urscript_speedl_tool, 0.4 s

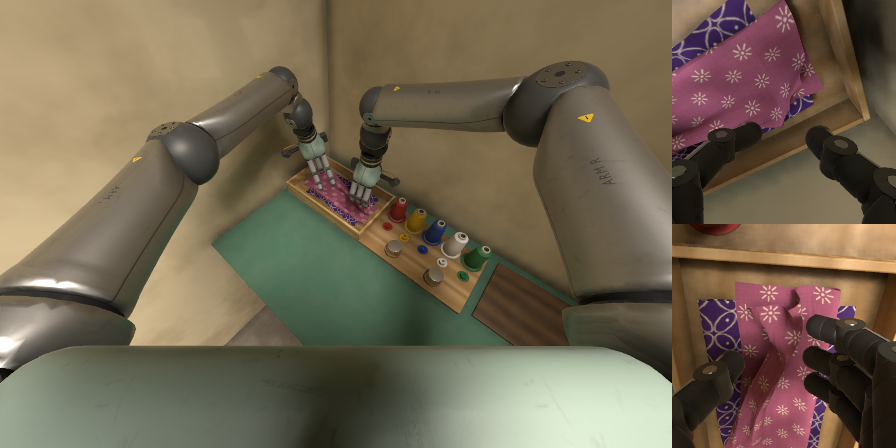R 94 564 490, -1 100 0, -54 -1 -84, 40, tips 0 -37 145, 23 24 147, 0 21 147, -23 21 147. L -59 544 625, 17 95 27, -30 -21 93, 30, tips 0 24 145, 23 -103 129, 0 -23 147, -23 -103 129. Base. Head 0 56. Camera 1460, 0 83 56, 100 0 0

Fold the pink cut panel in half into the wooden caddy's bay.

speedl(in_tool([-0.002, -0.013, 0.038, -0.08, -0.01, 0.26]), a=5) # right
rq_move(221) # right
set_thumb([0.000, 0.033, -0.001]) # right
set_index([0.000, -0.009, -0.001]) # right
set_middle([0.000, -0.008, -0.002]) # right
set_ring([0.000, -0.001, -0.002]) # right
speedl(in_tool([0.000, 0.000, 0.000, 0.00, 0.00, 0.00]), a=5) # left
rq_move(194) # left
set_thumb([0.000, 0.000, 0.000]) # left
set_index([0.000, 0.000, 0.000]) # left
set_middle([0.000, 0.000, 0.000]) # left
set_ring([0.000, 0.000, 0.000]) # left
set_base([0.000, 0.000, 0.000])
set_head([0.00, 0.00])
